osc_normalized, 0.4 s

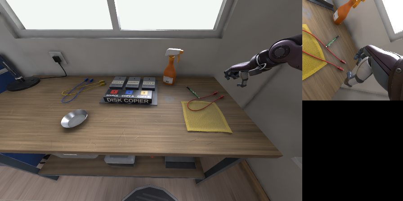R 597 -280 134, 12 -19 -97, 88 48 1, 27, tips 13 11 91, 13 65 91, 5 36 62, -8 34 55, -18 32 50. Base. Head 11 42. Camera 133 13 389, 72 14 -67, 19 -98 0

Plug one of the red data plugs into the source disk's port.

[0.280, -0.097, -0.312, -0.138, -0.068, 0.296, 0.37, 0.000, 0.000, 0.000, -0.001, 0.021, 0.008, 0.000, 0.000, 0.007, 0.000, 0.000, 0.000, -0.002, 0.006, -0.006, 0.000, 0.000, 0.000, 0.000, 0.000]
